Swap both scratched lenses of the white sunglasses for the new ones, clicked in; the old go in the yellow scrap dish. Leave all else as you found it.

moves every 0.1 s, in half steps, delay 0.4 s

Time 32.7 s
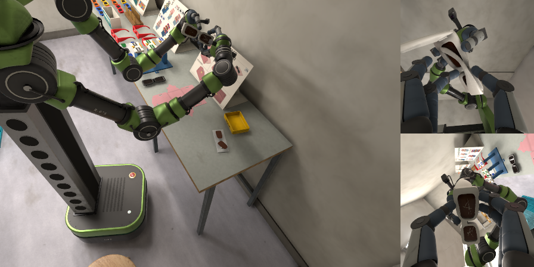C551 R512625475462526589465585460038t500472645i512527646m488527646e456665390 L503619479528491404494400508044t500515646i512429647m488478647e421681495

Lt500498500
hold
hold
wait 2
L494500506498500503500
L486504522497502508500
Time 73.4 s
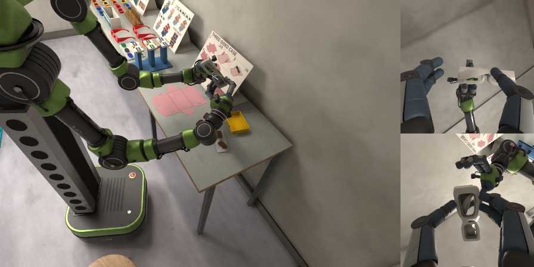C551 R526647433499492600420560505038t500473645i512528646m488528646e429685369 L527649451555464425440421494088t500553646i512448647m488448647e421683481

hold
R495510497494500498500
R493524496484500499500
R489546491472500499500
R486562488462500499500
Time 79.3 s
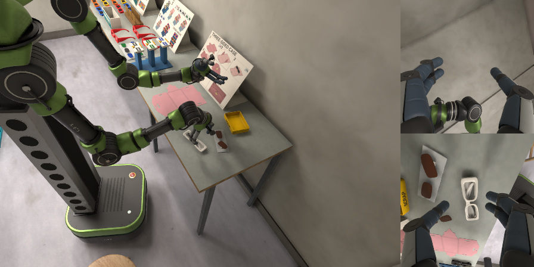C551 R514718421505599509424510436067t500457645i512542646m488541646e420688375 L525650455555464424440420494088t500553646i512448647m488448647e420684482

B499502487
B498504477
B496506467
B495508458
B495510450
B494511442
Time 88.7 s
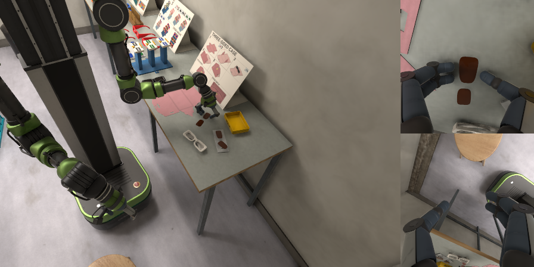C551 R440718326510599500406510533067t500457645i512542646m488541646e353687383 L523742479500600500584500446041t500529629i512471630m488471630e425691466

L496502502502500501500t500496501i500505500m500505500
hold
Li500505500
Lt500495500i500505500m500505500
L494504501t500495500i500505500m500505500
Li500505500m500505500
Lt500496500i500505500m500505500
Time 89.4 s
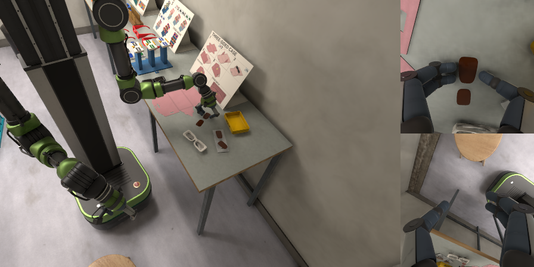C551 R440718326510599500406510533067t500457645i512542646m488541646e353687383 L523742479501600500584500446035t500527629i512475630m488475630e425691466

Lt500496500i500505500m500505500
Lt500496500i500505500m500505500
Lt500496501i500500501m500505500
Lt500499500i500501499m500500499
Lt500497498i500502498m500502498
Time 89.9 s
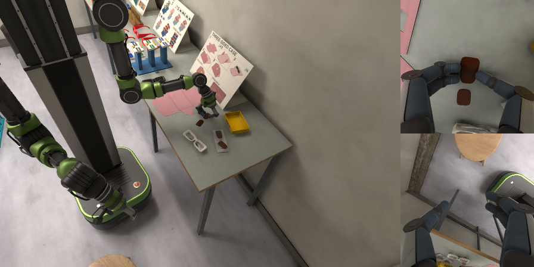C551 R440718326511599500406510533067t500457645i512542646m488541646e353687383 L523742479500600500584500446023t500522629i512482630m488481630e425691466

Lt500495497i500504497m500504497
Li500505498
hold
hold
hold
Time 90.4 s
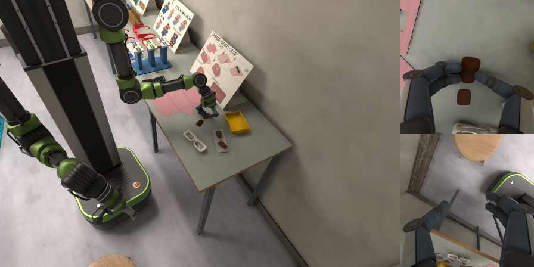C551 R440718326510599500406510533067t500457645i512542646m488541646e353687383 L523743479500600500584500446021t500521629i512482631m488483630e425691466

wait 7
L497498501
L497490501
L497476501
L497462501
L503444499501502498500
L509426497503506495500
L522418493507514490500
L538426486511524483500
L550438482515532477500
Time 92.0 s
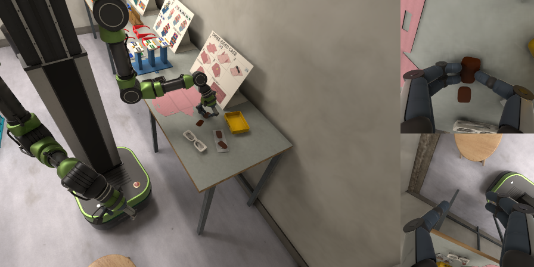C551 R440718326510599500406510533067t500457645i512542646m488541646e353687383 L523740479500600500584500446021t500521629i512483631m488483630e425691466

L558450481518534473500
L559460479518536473500
L561466480518536473500
L559472479516536472500
L559478479516536472500
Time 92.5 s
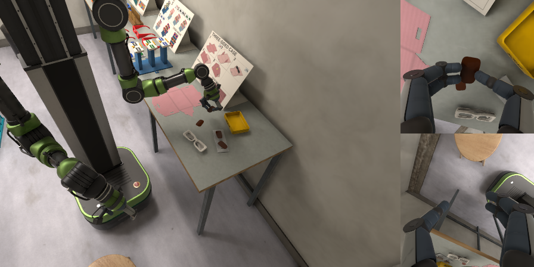C551 R440718326510599500406510533067t500457645i512542646m488541646e353687383 L529726477508600505578497437021t500521629i512483631m488483630e429691467

L561484480517536470500
L560490482519536472500
L558496481519536472500
L558502481518536473500
L560508482516536472500
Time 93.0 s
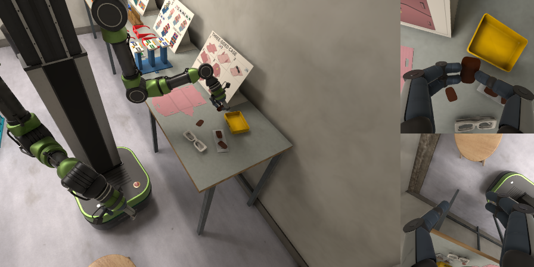C551 R440718326510599500406510533067t500457645i512542646m488541646e353687383 L542719473529595513559493419021t500521629i512483631m488483630e433690467

L560514482516534472500
L551518484515532474500
L542516487513526480500
L527510491510518485500
hold
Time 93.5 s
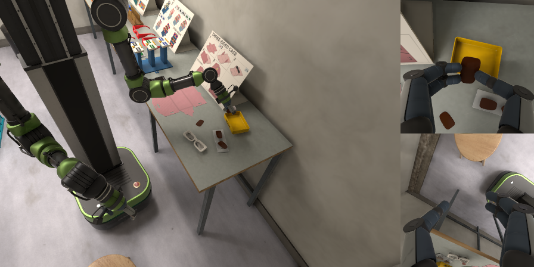C551 R440718326510599500406510533067t500457645i512542646m488541646e353687383 L555719470550586515535496406021t500521629i512483631m488483630e437690467

L504502498
hold
hold
hold
L497514501
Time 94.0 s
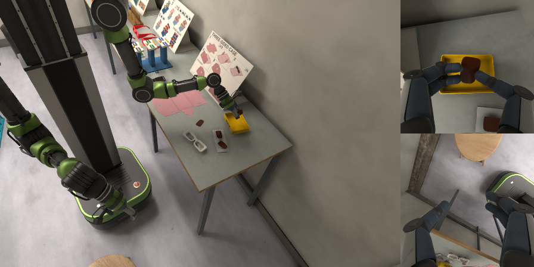C551 R440718326510599500406510533067t500457645i512542646m488541646e353687383 L564722467563577512519500402021t500521629i512483631m488483630e440689467

L497530501
L497548501
L498556499
L497558498
L497552498
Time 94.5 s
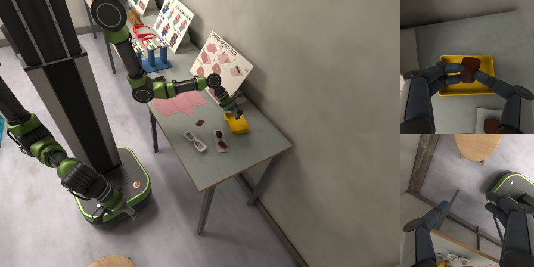C551 R440718326510599500406510533067t500457645i512542646m488541646e353687383 L564724467563577512518500402021t500521629i512483631m488483630e440689467

L497536498
L497518501
hold
hold
hold
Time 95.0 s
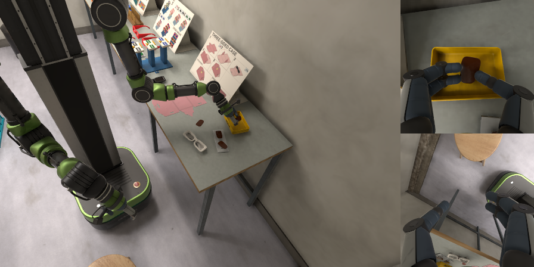C551 R440718326510599500406510533067t500457645i512542646m488541646e353687383 L564735466563577512518500402021t500521629i512483631m488483630e440689467

Lt500496499i500503499m500503499
Lt500499500i500501500m500501500
Lt500501500i500499500m500499500
Lt500503500i500498500m500497500
Lt500504500i500496500m500496500
Lt500509500i500489500m500489500
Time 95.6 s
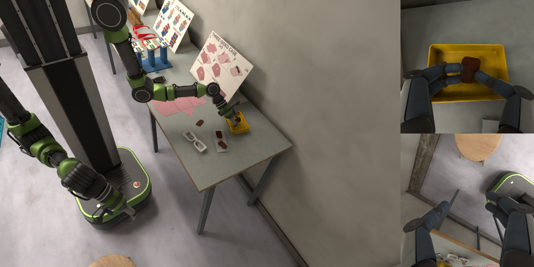C551 R440718326510599500406510533067t500457645i512542646m488541646e353687383 L564736467563577512518500402021t500521629i512483631m488483630e440689467

Lt500506500
Lt500505500
hold
hold
hold
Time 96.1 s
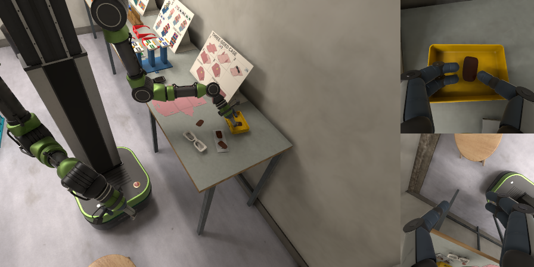C551 R440718326510599500406510533067t500457645i512542646m488541646e353687383 L564736467563577512518500402033t500527629i512476631m488477630e440689467

hold
L497494501
L497480501
L497458501
L496430499
L491414499496498502500
L474428500493488507500
L454454501487478516500
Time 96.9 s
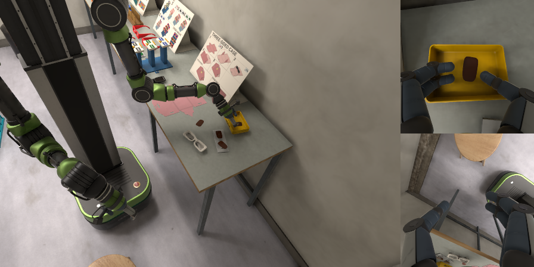C551 R440718326510599500406510533067t500457645i512542646m488541646e353687383 L564735467563577512518500402042t500530629i512471631m488471630e440689467

L436484499486470522500
L429498499485466523500
L427506498484464525500
L427506498482464524500
L427508498482464524500
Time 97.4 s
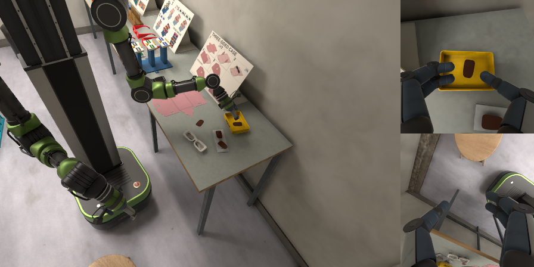C551 R440718326510599500406510533067t500457645i512542646m488541646e353687383 L560722467558580513525497403042t500530629i512471631m488471630e437690467

L426508499482464524500
L426508499482464524500
L426508499482464524500
L426508499484464525500
L425510501482464527500
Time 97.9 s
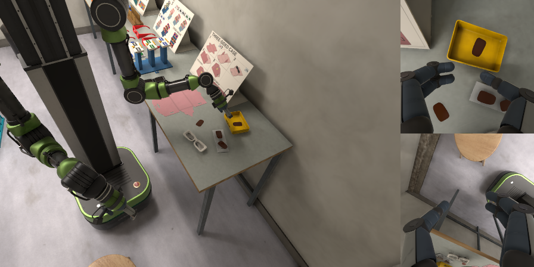C551 R440718326510599500406510533067t500457645i512542646m488541646e353687383 L547723466542589515547492412042t500530629i512471631m488471630e430691466

L428508501484466525500
L428510501482466524500
L428510501482466524500
L430508502482466524500
L440508501486470522500
